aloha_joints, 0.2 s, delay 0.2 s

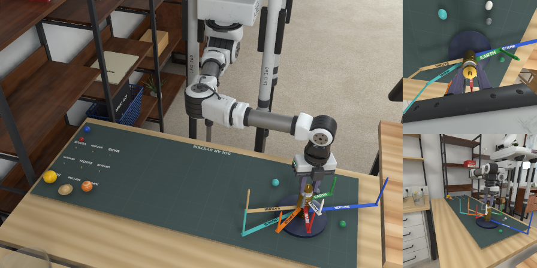R joints 2 93 -86 87 -87 94 -118, 670 377 149, 1 0 -100, -38 92 0, 28. Torso joints 641. Base. Camera 1542 305 1086, -72 -21 -66, -29 96 0
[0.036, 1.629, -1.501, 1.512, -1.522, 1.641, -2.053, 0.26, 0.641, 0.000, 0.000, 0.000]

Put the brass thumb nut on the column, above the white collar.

[0.029, 1.642, -1.513, 1.500, -1.501, 1.639, -1.176, 0.00, 0.638, 0.000, 0.000, 0.000]
